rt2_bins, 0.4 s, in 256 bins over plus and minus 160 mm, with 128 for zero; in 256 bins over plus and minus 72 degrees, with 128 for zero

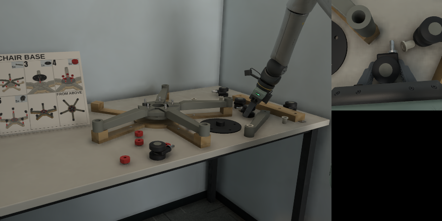R 514 -283 17, 42 4 -91, 10 -100 0, 51. Camera 75 974 427, 54 -79 -30, -82 -57 1

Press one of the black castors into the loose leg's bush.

0 127 132 143 128 131 128 159
